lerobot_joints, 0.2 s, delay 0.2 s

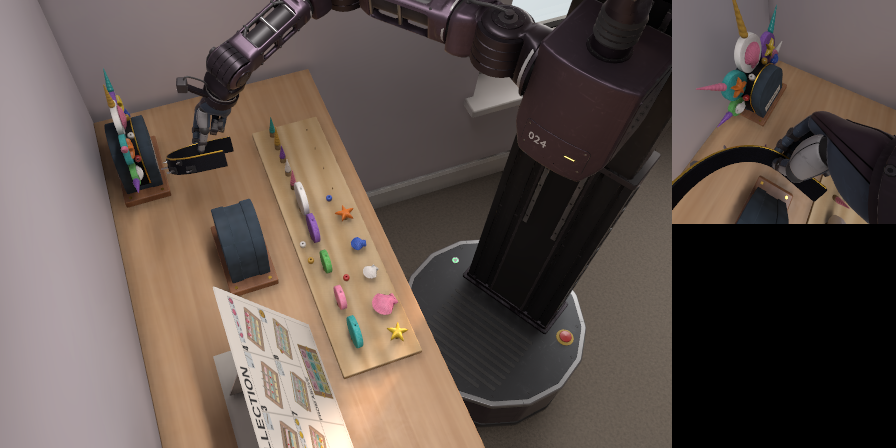R joints 90 86 -103 83 75 -64 133, 445 -553 201, 58 24 -78, -38 -77 -52, 0, tips 12 33 103, 19 43 104, 5 43 105, -9 36 47, -19 35 43. Torso joints 696. Base. Camera 896 192 1215, -41 -36 -84, -66 75 0
{"j1.pos": 90.4, "j2.pos": 86.3, "j3.pos": -102.7, "j4.pos": 83.4, "j5.pos": 74.6, "j6.pos": -63.9, "j7.pos": 132.7, "grip.pos": 0, "thumb_x.pos": 11.9, "thumb_y.pos": 32.8, "thumb_z.pos": 103.4, "index_x.pos": 19.2, "index_y.pos": 43.5, "index_z.pos": 104.5, "middle_x.pos": 4.9, "middle_y.pos": 43.5, "middle_z.pos": 105.2, "ring_x.pos": -8.9, "ring_y.pos": 35.7, "ring_z.pos": 47.1, "little_x.pos": -18.6, "little_y.pos": 35.2, "little_z.pos": 43.0, "t1.pos": 695.9, "forward.pos": 0.0, "left.pos": 0.0, "turn_left.pos": 0.0}

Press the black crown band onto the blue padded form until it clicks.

{"j1.pos": 90.3, "j2.pos": 86.1, "j3.pos": -102.8, "j4.pos": 82.8, "j5.pos": 74.9, "j6.pos": -63.6, "j7.pos": 132.3, "grip.pos": 0, "thumb_x.pos": 13.2, "thumb_y.pos": 52.0, "thumb_z.pos": 94.8, "index_x.pos": 17.4, "index_y.pos": 34.7, "index_z.pos": 100.6, "middle_x.pos": 4.2, "middle_y.pos": 33.5, "middle_z.pos": 99.8, "ring_x.pos": -9.1, "ring_y.pos": 36.0, "ring_z.pos": 47.0, "little_x.pos": -18.3, "little_y.pos": 35.2, "little_z.pos": 43.0, "t1.pos": 695.9, "forward.pos": -5.7, "left.pos": 32.2, "turn_left.pos": -8.2}
